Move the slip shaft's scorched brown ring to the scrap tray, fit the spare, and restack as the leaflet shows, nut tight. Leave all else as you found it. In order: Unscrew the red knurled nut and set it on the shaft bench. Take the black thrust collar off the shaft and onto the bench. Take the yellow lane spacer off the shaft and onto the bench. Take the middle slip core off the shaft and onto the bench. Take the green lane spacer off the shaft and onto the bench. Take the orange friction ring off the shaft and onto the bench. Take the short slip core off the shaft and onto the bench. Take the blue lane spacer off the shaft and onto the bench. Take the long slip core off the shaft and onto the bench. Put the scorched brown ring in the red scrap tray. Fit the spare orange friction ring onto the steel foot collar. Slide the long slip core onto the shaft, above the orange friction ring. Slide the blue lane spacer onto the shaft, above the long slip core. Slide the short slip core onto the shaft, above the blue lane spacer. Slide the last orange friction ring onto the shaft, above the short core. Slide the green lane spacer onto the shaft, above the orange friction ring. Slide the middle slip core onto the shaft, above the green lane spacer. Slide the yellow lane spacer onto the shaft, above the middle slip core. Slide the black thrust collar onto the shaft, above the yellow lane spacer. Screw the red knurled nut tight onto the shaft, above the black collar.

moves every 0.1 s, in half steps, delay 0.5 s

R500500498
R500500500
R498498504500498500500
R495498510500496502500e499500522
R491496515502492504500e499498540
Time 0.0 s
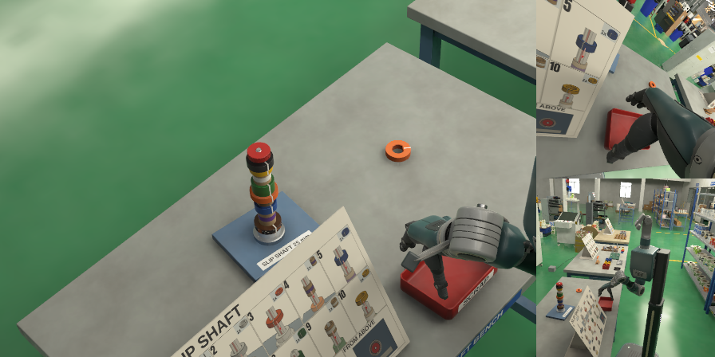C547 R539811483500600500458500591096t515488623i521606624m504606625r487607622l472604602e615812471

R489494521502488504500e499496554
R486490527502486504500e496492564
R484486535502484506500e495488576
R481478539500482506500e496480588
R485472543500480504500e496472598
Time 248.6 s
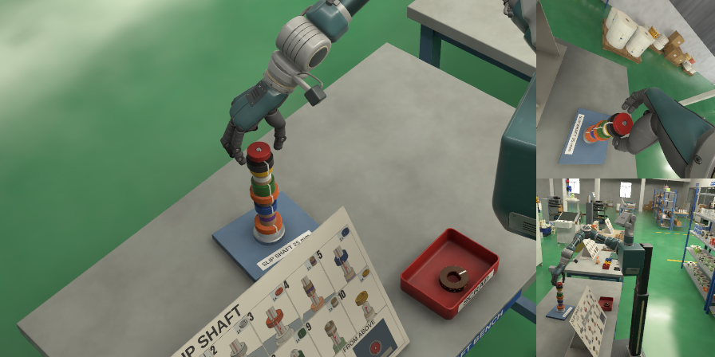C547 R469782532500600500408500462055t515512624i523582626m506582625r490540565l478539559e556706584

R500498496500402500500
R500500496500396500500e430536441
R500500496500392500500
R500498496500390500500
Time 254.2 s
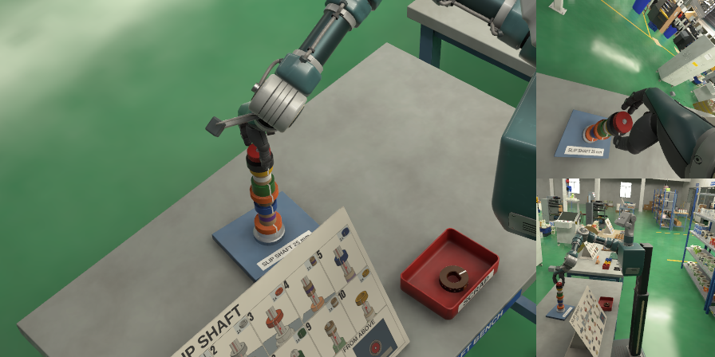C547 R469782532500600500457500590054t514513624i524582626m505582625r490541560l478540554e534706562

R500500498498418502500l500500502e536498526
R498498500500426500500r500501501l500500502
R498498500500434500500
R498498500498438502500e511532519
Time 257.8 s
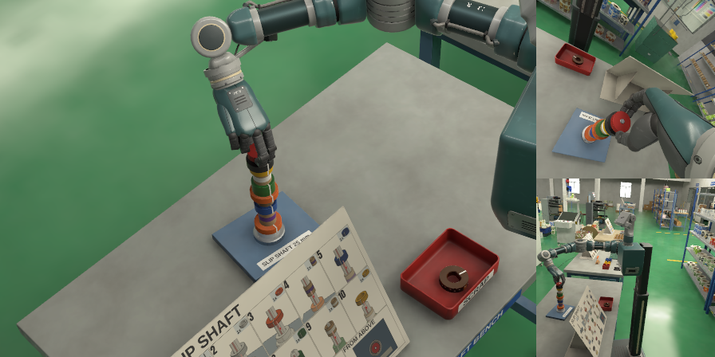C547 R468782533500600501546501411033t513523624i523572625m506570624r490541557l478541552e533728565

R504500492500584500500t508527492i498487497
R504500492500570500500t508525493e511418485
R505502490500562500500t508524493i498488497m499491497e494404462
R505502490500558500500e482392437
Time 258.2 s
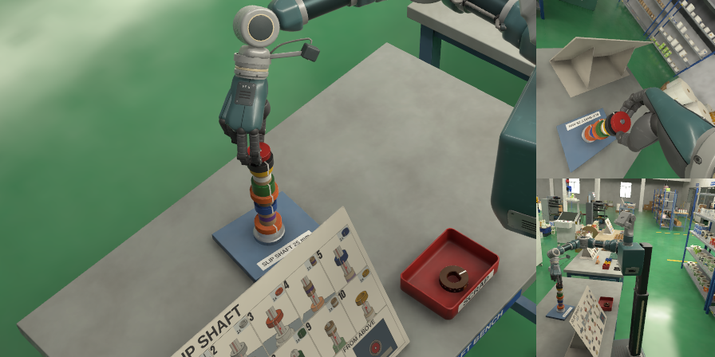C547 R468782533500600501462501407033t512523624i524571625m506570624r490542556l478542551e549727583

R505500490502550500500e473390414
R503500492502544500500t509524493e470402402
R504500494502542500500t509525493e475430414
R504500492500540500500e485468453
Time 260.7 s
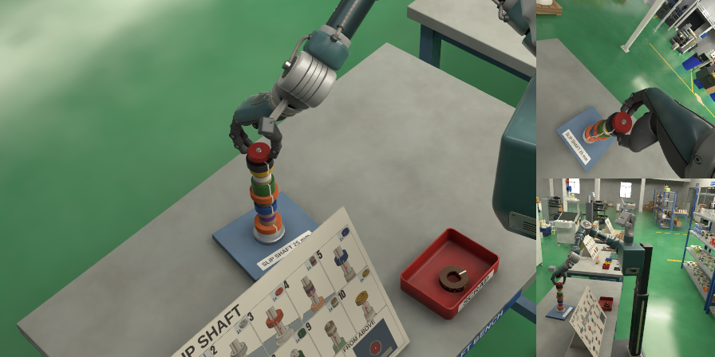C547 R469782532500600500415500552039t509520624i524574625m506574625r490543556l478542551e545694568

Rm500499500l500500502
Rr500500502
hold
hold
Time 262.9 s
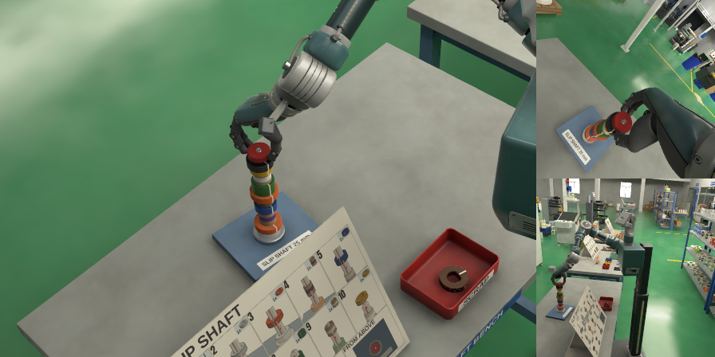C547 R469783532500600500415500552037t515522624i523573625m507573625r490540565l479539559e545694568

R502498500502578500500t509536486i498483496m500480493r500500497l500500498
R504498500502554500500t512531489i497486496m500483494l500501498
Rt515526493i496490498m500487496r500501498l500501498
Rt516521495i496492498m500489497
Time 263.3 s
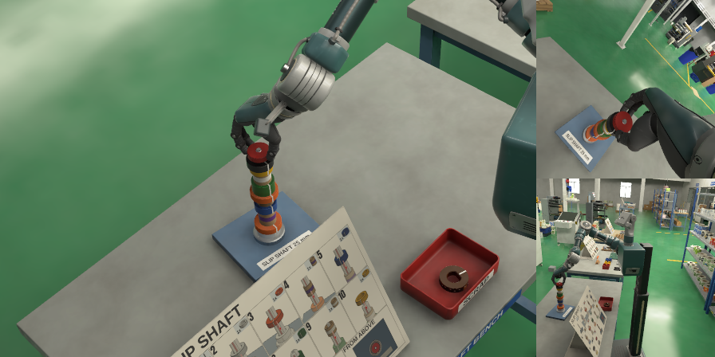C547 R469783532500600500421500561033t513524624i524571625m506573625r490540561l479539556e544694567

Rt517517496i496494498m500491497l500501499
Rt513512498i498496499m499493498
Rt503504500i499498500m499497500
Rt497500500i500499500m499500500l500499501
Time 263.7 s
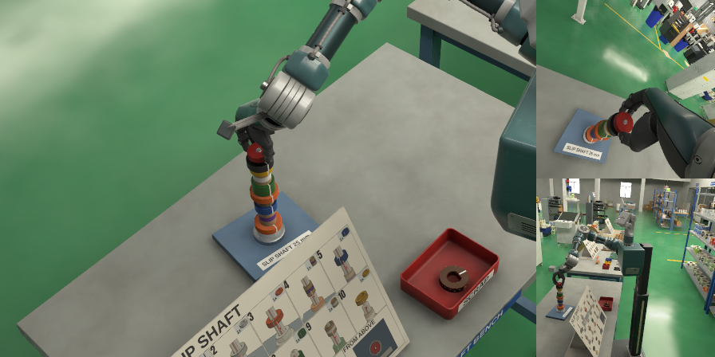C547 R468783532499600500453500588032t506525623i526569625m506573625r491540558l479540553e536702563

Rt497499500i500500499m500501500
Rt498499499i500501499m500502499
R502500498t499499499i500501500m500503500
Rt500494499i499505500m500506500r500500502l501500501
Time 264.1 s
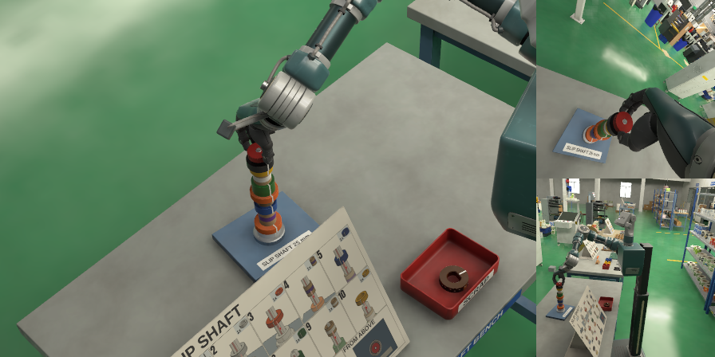C547 R469783532499600500453500588033t509524623i526571625m507574625r491540557l479541552e536702563

Rt504489500i498511500m500510500l500500502
Rt506489501i498511500m500511500r499500504l500501504
Rt506493501i499506500m500506500l500500504
Rm500501500l500500503
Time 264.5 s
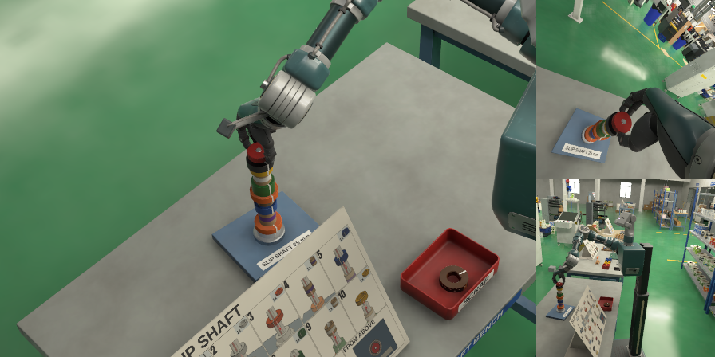C547 R469783533500600500454500589038t507521623i526573625m506575625r491541557l478540553e536702563

Rm500498500r500500502
Rt501500500r500500502l500500502
Rr500500502
Ri499500500m500499500r500500502
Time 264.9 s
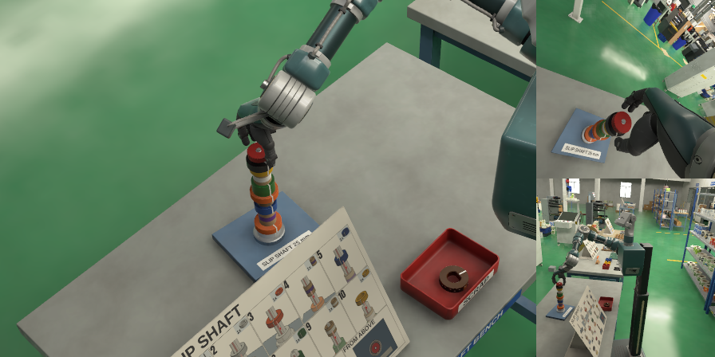C547 R469783533500600500454500589060t512510624i524584625m506586625r490540561l478540556e536702563

Rr500500502l501499501
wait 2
R502494496
R504472496
R508450497t501498500i500502500m500502500
R516448495500494500500t501492500i500508500m500508500
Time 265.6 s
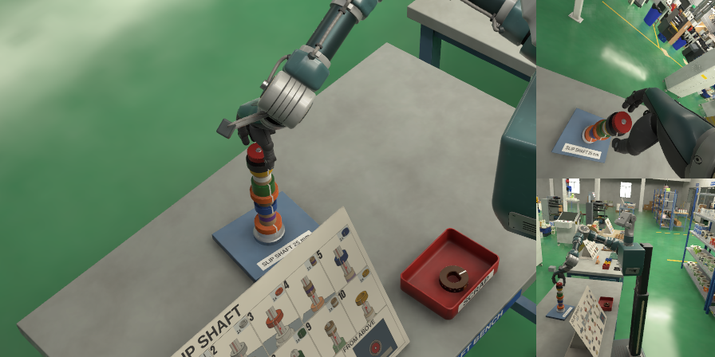C547 R469783532500600500454500589061t514509624i523584625m506585625r490540566l479539560e536702562

R526458494500484500500t500491500i500510500m500510500
R543460493500474500500m500507500
R559458492500466498500
R569456488500462498500e563466542
R569458488500462500500e568470540
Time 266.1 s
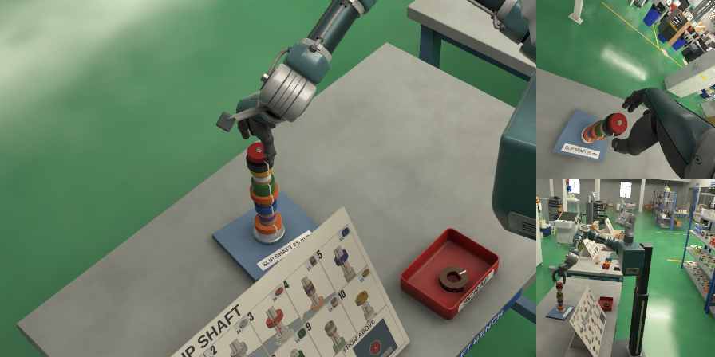C547 R470777532499600500454500589061t515508624i523585625m506585625r490540566l479539560e538699563

R557464488498468500500e560480536
R543474491498476498500
R522486493500486498500
R508496497
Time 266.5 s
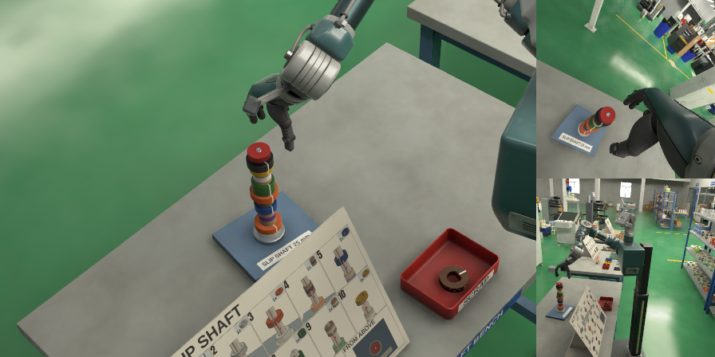C547 R478768531500600500439500579080t515500624i523594625m506594625r490540566l479539560e547693569

hold
hold
hold
hold
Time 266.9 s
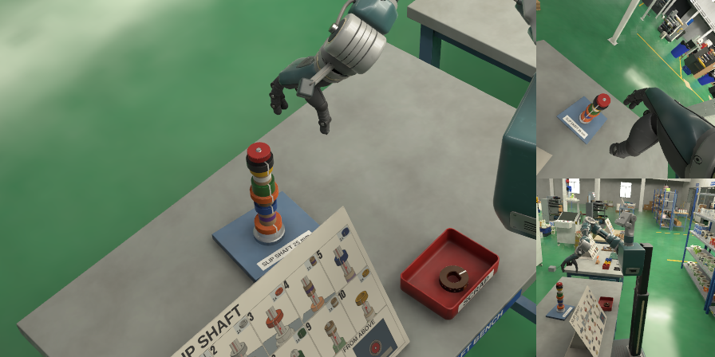C547 R491761530499600500422500563080t515499624i523595625m506594625r490540566l479539560e559688577

hold
hold
hold
hold
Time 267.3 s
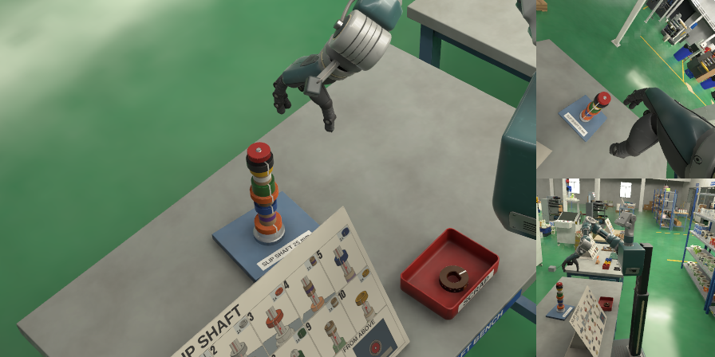C547 R491760530500600500421500561080t515499624i523595625m506594625r490540566l479539560e560688577

hold
hold
hold
hold
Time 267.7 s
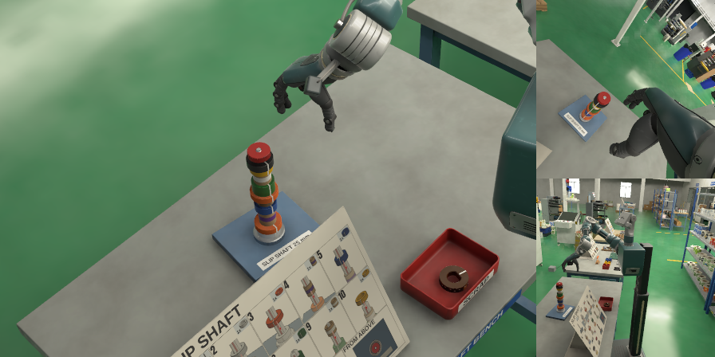C547 R491760530500600500421500561080t515499624i523595625m506594625r490540566l479539560e560688577

hold
hold
hold
hold
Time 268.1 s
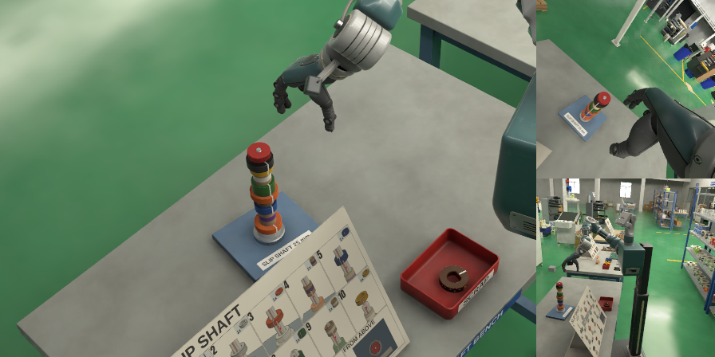C547 R491760530500600500421500561080t515499624i523595625m506594625r490540566l479539560e560688577

done
